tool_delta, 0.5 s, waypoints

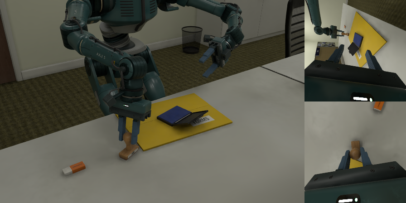R -72 525 724, -9 98 -19, -90 0 44, 30. L 199 455 1084, -65 41 -64, 29 91 29, 66. Camera 584, 0 49 87, 100 0 0

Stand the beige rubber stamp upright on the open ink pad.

R498498480500500500470 L500500500
